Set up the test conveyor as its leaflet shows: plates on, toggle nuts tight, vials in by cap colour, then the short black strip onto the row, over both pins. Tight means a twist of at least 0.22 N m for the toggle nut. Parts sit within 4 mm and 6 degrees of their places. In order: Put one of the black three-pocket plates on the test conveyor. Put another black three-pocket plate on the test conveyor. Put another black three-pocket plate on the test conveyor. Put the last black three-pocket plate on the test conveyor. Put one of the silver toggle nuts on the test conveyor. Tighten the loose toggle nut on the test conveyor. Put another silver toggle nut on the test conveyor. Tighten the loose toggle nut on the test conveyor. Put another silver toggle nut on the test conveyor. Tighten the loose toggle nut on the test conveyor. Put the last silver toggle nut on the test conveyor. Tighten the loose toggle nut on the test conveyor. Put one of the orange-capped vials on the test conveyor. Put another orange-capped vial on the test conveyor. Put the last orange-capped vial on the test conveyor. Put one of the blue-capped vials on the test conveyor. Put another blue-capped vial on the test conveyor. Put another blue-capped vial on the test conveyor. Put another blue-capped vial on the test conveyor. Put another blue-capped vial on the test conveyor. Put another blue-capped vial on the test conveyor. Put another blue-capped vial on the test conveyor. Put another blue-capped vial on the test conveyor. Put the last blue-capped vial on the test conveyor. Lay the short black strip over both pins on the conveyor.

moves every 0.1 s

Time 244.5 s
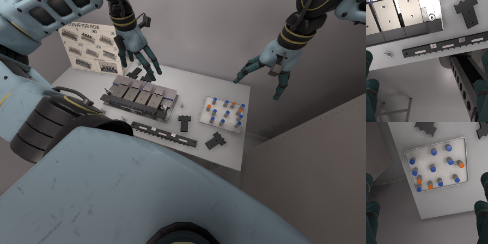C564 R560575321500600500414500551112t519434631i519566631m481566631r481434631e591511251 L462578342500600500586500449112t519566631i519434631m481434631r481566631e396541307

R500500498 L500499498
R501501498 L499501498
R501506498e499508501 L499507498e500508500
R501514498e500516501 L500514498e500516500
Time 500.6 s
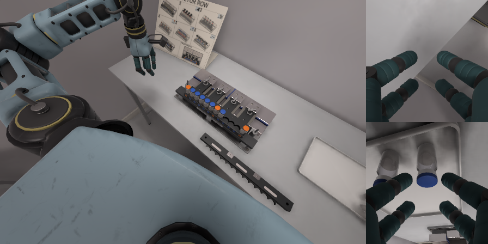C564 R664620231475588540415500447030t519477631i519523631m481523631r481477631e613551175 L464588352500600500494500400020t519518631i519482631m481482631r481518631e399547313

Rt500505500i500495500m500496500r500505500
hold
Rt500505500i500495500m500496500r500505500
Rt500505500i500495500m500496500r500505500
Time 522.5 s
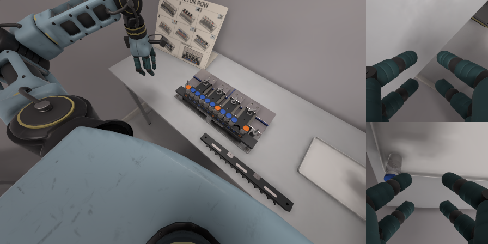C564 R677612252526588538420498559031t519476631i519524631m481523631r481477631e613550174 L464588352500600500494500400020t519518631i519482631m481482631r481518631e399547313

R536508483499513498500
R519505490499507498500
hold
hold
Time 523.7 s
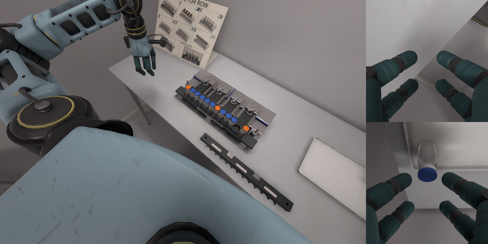C564 R691618253532588534427500568031t519476631i519524631m481523631r481477631e618548185 L464588352500600500494500400020t519518631i519482631m481482631r481518631e399547313

R502510503
R500506500
hold
hold
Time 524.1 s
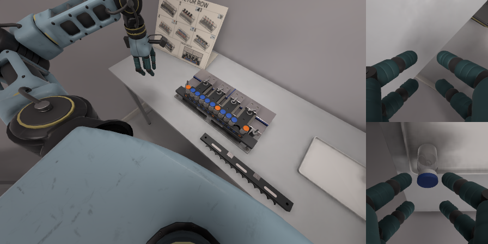C564 R692621253532588534427500568031t519476631i519524631m481523631r481477631e618548187 L464588352500600500494500400020t519518631i519482631m481482631r481518631e399547313

Rt500504500i500496500m500496500r500503500
Rt500505500i500494500m500495500r500505500
Rt500505500m500495500
Rt500505500i500494500m500495500r500505500
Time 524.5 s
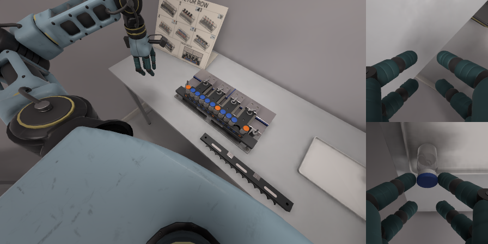C564 R692621253532588534427500568021t519482631i519518631m481518631r481481631e618548187 L464588352500600500494500400020t519518631i519482631m481482631r481518631e399547313

Rt500505500i500495500m500496500r500505500
Rt500501499i500497499m500498499r500502499
Rt500506497i500489495m500491496r500509496
Rt500511495i500481491m500484493r500515493
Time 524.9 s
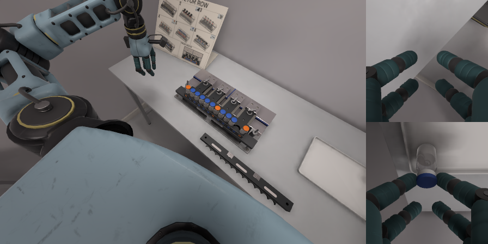C564 R692621253532588534427500568017t519483630i519516631m481511629r481488629e618548187 L464588352500600500494500400020t519518631i519482631m481482631r481518631e399547313

Rt500513495i500479491m500482492r500517493
Rt500514495
Rm500491496
hold
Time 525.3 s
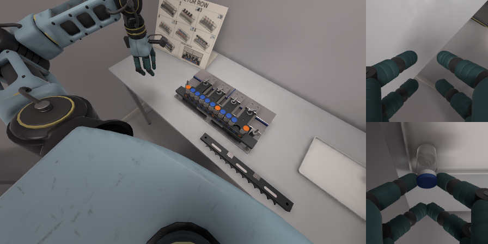C564 R692621253532588534427500568015t519484630i519516631m481505627r481494627e618548187 L464588352500600500494500400020t519518631i519482631m481482631r481518631e399547313

Ri500479491
hold
R499498499
R499486499
R499469500
R496449501500499500500
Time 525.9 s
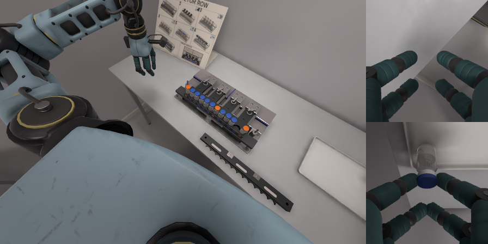C564 R692617253532588534427500568015t519485630i519516631m481505627r481494627e618547186 L464588352500600500494500400020t519518631i519482631m481482631r481518631e399547313

R491434503500498500500
R471440509500491500500
R448456517500483500500
R431471523500477500500
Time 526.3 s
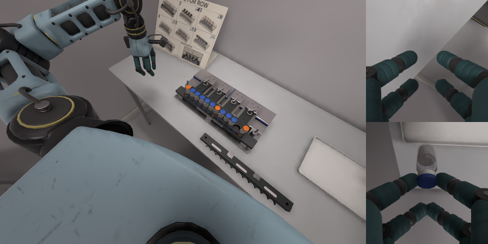C564 R683597256529588537421500561015t519485630i519516631m481505627r481494627e615547179 L464588352500600500494500400020t519518631i519482631m481482631r481518631e399547313

R424478527500475501500
R421481528500474501500
R420482528500474501500
R420483527500473501500
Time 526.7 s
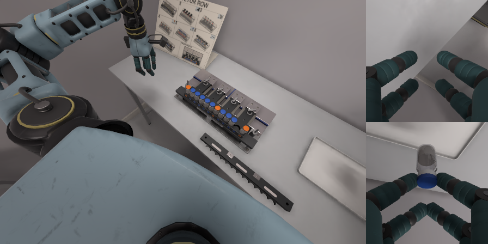C564 R657590266518588544407501536015t519485630i519516631m481505627r481494627e613548174 L464588352500600500494500400020t519518631i519482631m481482631r481518631e400547313

R421483527500473501500
R420483527500473502500
R420483528500473502500
R420483528500473501500
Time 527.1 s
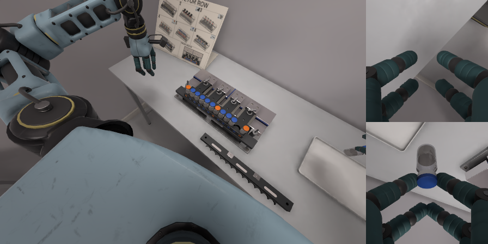C564 R630584276503588547400501505015t519485630i519516631m481505627r481494627e614547175 L464588352500600500494500400020t519518631i519482631m481482631r481518631e400547313

R420483528500473501500
R420482528500473501500e511481531
R420482527500473501500e511474537
R421482527500474501500e509468543
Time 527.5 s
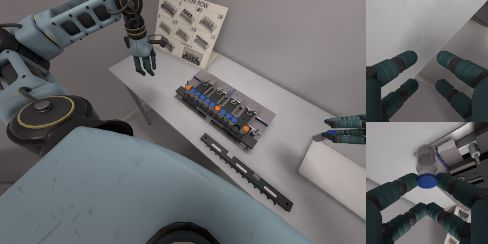C564 R602578285489589545403501474015t519485630i519516631m481505627r481494627e618541185 L464588352500600500494500400020t519518631i519482631m481482631r481518631e400547313

R421483527500474501500
R420484527500474502500
R420486527500473502500
R422491527501474502500
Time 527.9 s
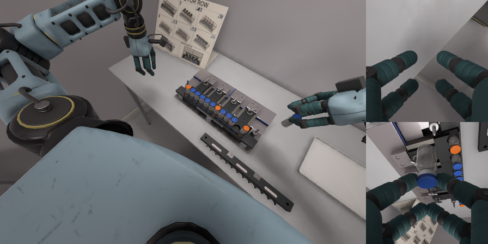C564 R575572295476589539416500446015t519485630i519516631m481505627r481494627e619530204 L464588352500600500494500400020t519518631i519482631m481482631r481518631e400547313

R427497525501476501500e490478561
R444511518501482501500
R465524510501488501500
R483535503
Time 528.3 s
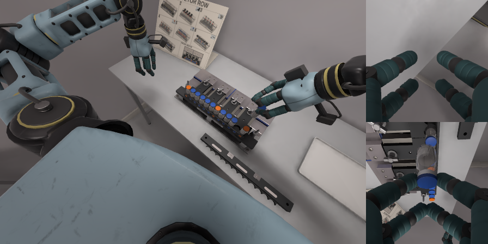C564 R555575302468589532430501428015t519485630i519516631m481505627r481494627e617525221 L464588352500600500494500400020t519518631i519482631m481482631r481518631e400547312

R494540500
R499542499
R500542499
R499540498
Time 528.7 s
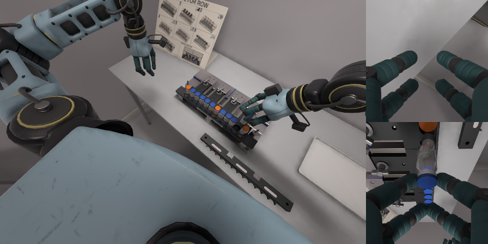C564 R553590303466588532432500427015t519485630i519516631m481505627r481494627e617530224 L464588352500600500494500400020t519518631i519482631m481482631r481518631e400547313

R499535498e500510507
R500524498500500500500
hold
R500504498
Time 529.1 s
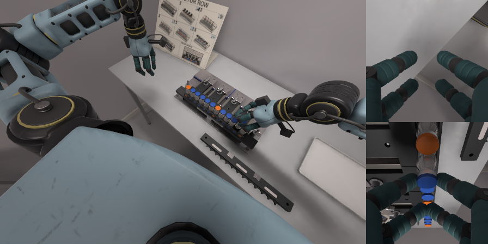C564 R553599302466588532432500427015t519485630i519516631m481505627r481494627e617533226 L464588352501600500494500400020t519518631i519482631m481482631r481518631e400547312

hold
hold
Rt500512496i500478490
hold
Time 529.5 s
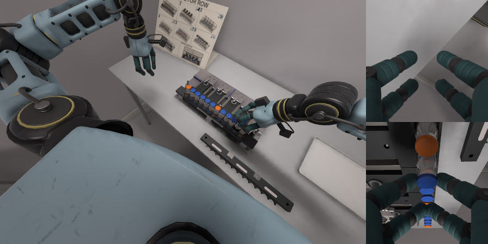C564 R553599302466588532432500427015t519484630i519516631m481505627r481494627e617533226 L464588352501600500494500400020t519518631i519482631m481482631r481518631e400547312

R501499499
R502499499
hold
hold
hold
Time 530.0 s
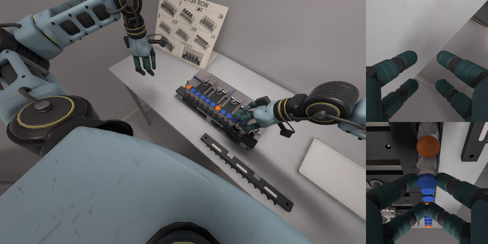C564 R553599302466588532432500427015t519484630i519516631m481505627r481494627e617533225 L464588352501600500494500400020t519518631i519482631m481482631r481518631e400547312

R500500498
R499502497
R499504497500500501500
R499506498
R500506499
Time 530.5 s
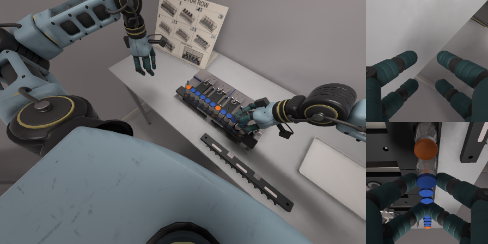C564 R553600302465588532432499427015t519484630i519516631m481505627r481494627e618533225 L464588352501600500494500400020t519518631i519482631m481482631r481518631e400547312

R500506499
R500507498
R500507498
R500507498
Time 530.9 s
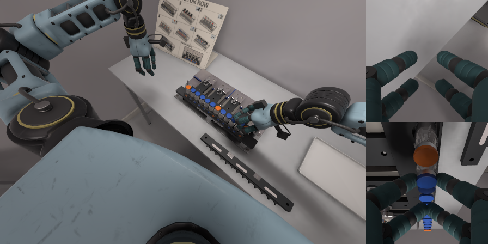C564 R553603302465588532432499427015t519484630i519516631m481505627r481494627e618534226 L464588352501600500494500400020t519518631i519482631m481482631r481518631e400547312

R500506499
R500505499
R500503499
hold
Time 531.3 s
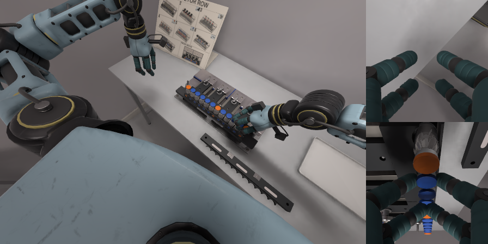C564 R553605302465588532432499427015t519484630i519516631m481505627r481494627e618535226 L464588352501600500494500400020t519518631i519482631m481482631r481518631e400547312

hold
Rt500508498i500487495m500494498r500505498
Rt500501500i500498500m500499500r500501500
Rt500498500i500502500m500502500r500498500
Rt500496500i500504500m500504500r500496500
Rt500493500i500506500m500510501r500491501
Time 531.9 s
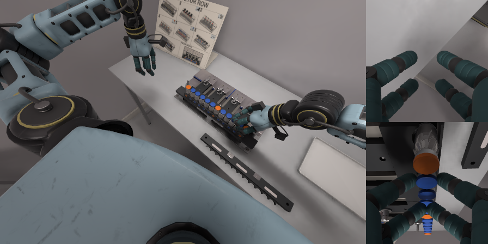C564 R553605302465588532432499427020t518482631i519518631m481508628r481492628e618535226 L464588352501600500494500400020t519518631i519482631m481482631r481518631e400547313

Rt500493500i500506500m500512502r500489502
Rt500497500i500504500m500511503r500489503
Rm500508502r500492502
R501495498499500499500m500505501
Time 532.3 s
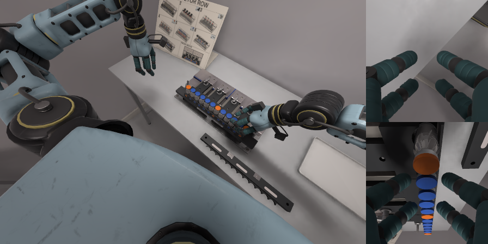C564 R553605302465588532432499427031t518476631i519523631m481520630r481480630e618535226 L464588352501600500494500400020t519518631i519482631m481482631r481518631e400547312

R504482496499500498500m500503501r500497501
R513469490496500494500
R531463478489500488500
R546462469483500482500m500501500r500499500e497474483
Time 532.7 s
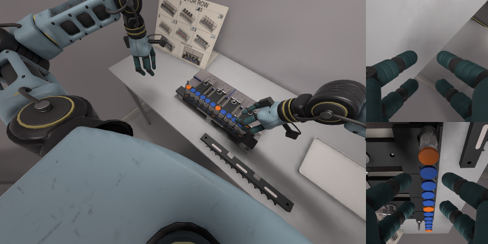C564 R558597299471592527432500427031t518476631i519524631m481523631r481477631e618531223 L464588352501600500494500400020t519518631i519482631m481482631r481518631e400547312

R555463463480500479500e496475483
R553466465480500479500e495477487
R543473470483500483500e495483492
R531481479487500487500
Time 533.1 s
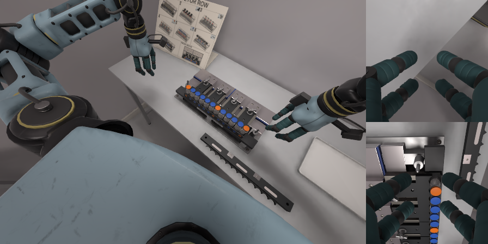C564 R576585287493600507431500427031t518476631i519524631m481523631r481477631e617524217 L464588352501600500494500400020t519518631i519482631m481482631r481518631e400547313

R517490488
R507495494496500496500
hold
hold
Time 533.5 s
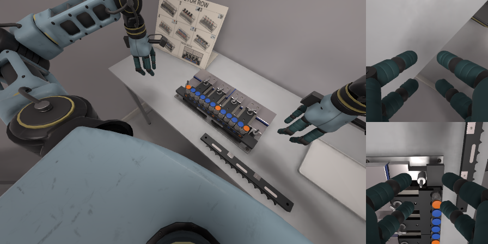C564 R580583284500600500432500427031t518476631i519524631m481523631r481477631e616522216 L464588352501600500494500400020t519518631i519482631m481482631r481518631e400547313

hold
B498502497
B489508485
B476517467
